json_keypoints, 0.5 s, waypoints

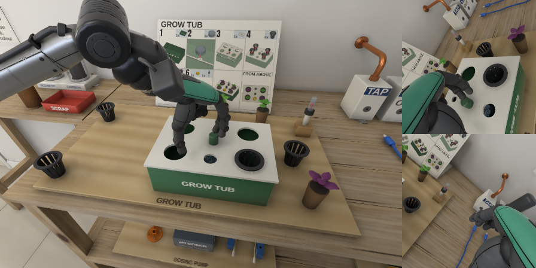R 398 -329 291, 0 0 -100, 100 0 0, 96, tips 15 -12 123, 21 106 124, 4 106 125, -13 107 122, -28 104 102. L 451 40 153, 1 -2 -100, -64 77 -3, 68, tips 15 -5 125, 24 -88 126, 6 -88 126, -10 -40 66, -21 -40 59. Base. Head 6 29. Camera 173 9 391, 77 9 -63, 10 -100 -2
{"right": {"points": [398.1, -329.1, 411.4, 340.1, -328.7, 291.3, 456.1, -328.9, 291.4], "thumb": [15.0, -12.0, 123.1], "index": [21.1, 105.6, 124.2], "middle": [4.0, 106.3, 125.3], "ring": [-12.5, 106.7, 121.6], "little": [-28.2, 104.3, 102.2]}, "left": {"points": [449.4, 42.4, 272.6, 422.5, 73.4, 151.5, 479.2, 5.7, 153.8], "thumb": [14.8, -4.9, 124.7], "index": [23.9, -88.5, 125.5], "middle": [5.9, -87.9, 125.6], "ring": [-10.0, -40.3, 66.3], "little": [-21.0, -39.5, 59.4]}, "base": [0.0, 0.0, 0.000], "head": [0.098, 0.500]}

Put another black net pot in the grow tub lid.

{"right": {"points": [397.9, -329.3, 411.5, 340.0, -329.1, 291.4, 456.0, -329.3, 291.5]}, "left": {"points": [451.2, 228.7, 262.6, 424.7, 260.2, 141.5, 481.3, 192.5, 143.7], "thumb": [14.9, -5.7, 124.7], "index": [23.9, -88.2, 125.5], "middle": [5.9, -88.0, 125.6], "little": [-21.5, -39.7, 58.9]}}
